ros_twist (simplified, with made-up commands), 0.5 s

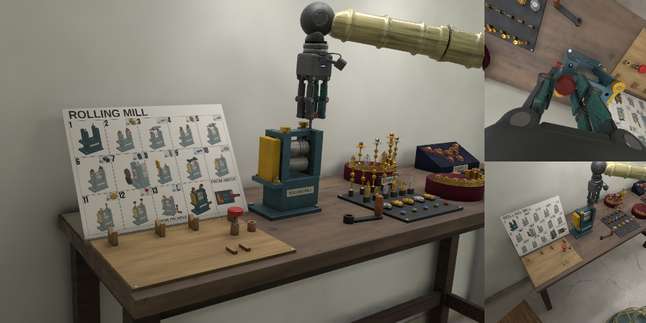R 706 -527 253, 0 0 -100, 45 89 0, 33. Base. Camera 369 740 400, 37 -90 -22, -92 -39 4

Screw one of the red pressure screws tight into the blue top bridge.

twist: {linear: {x: 0.000, y: 0.000, z: 0.000}, angular: {x: 0.02, y: 0.00, z: -0.86}}
gripper: {position: 0.048}
cmd_vel: {linear: {x: 0.000, y: 0.000}, angular: {z: 0.000}}
